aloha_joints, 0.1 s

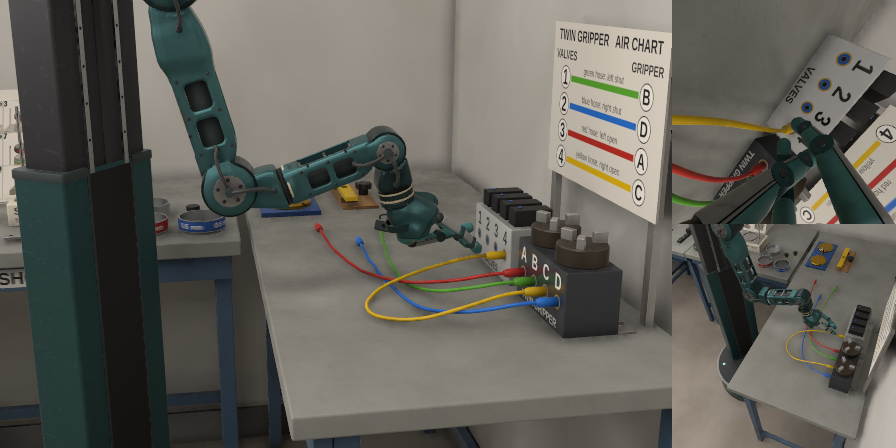R joints -32 7 102 3 -94 -11, 475 282 68, 60 57 -56, 41 39 83, 33, tips 0 35 135, 17 10 161, -17 10 161. Torso joints 722. Base. Camera 909 -1158 526, -41 87 -27, 90 43 -1
[-0.557, 0.124, 1.788, 0.055, -1.641, -0.189, 0.22, 0.000, 0.035, 0.135, 0.017, 0.010, 0.161, -0.017, 0.010, 0.161, 0.722, 0.000, 0.000, 0.000]

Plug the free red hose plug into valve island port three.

[-0.587, 0.080, 1.898, 0.088, -1.724, -0.309, 0.21, 0.000, 0.036, 0.135, 0.016, 0.009, 0.161, -0.015, 0.009, 0.162, 0.722, 0.000, 0.000, 0.000]
